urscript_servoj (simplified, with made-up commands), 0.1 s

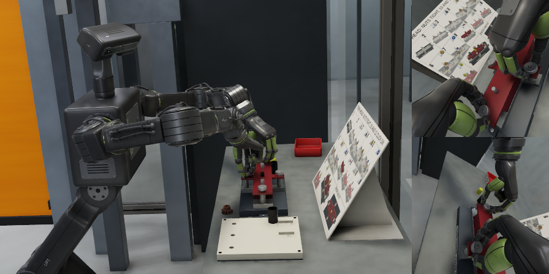R joints 107 32 -107 111 87 -42 22, 436 3 87, 0 0 -100, 48 88 0, 17, tips 14 31 124, 24 65 125, 6 62 124, -10 40 63, -21 39 56. L joints 78 49 -72 114 66 -71 34, 486 129 88, 0 1 -100, -85 53 1, 16, tips 16 -30 124, 24 -63 125, 6 -61 125, -10 -40 63, -21 -39 57. Torso joints 391. Base. Camera 525 -1689 703, -12 95 -28, 99 10 -7
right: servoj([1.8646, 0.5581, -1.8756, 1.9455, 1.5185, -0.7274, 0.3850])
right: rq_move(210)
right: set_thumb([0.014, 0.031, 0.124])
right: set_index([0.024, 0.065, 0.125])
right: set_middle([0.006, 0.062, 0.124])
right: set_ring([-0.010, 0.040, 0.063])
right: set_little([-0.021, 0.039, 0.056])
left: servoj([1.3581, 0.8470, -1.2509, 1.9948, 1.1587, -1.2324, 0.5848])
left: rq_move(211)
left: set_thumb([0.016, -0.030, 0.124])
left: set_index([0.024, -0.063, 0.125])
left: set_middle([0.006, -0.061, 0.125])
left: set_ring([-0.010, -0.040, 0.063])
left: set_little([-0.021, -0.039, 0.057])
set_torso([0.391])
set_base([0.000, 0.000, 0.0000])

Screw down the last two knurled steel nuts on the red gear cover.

right: servoj([1.8881, 0.5189, -1.8850, 2.0324, 1.2227, -0.8600, 0.9493])
right: rq_move(252)
right: set_thumb([0.017, 0.045, 0.120])
right: set_index([0.023, 0.057, 0.123])
right: set_middle([0.006, 0.056, 0.122])
right: set_ring([-0.010, 0.040, 0.061])
right: set_little([-0.020, 0.040, 0.055])
left: servoj([1.3455, 0.8608, -1.2302, 1.8952, 1.3894, -1.1427, 0.1477])
left: rq_move(251)
left: set_thumb([0.016, -0.049, 0.117])
left: set_index([0.023, -0.053, 0.122])
left: set_middle([0.005, -0.051, 0.121])
left: set_ring([-0.010, -0.040, 0.060])
left: set_little([-0.021, -0.039, 0.055])
set_torso([0.392])
set_base([0.000, 0.000, 0.0001])
